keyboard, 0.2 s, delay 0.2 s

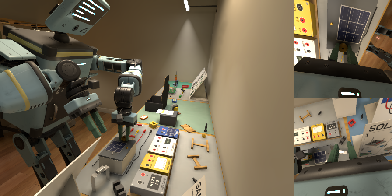R -139 262 482, 52 83 -19, -27 -5 -96, 27. L -89 408 705, 0 100 -1, -94 0 33, 25. Base. Camera 505, 1 29 96, 100 -5 0

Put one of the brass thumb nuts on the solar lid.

L> e22 x25
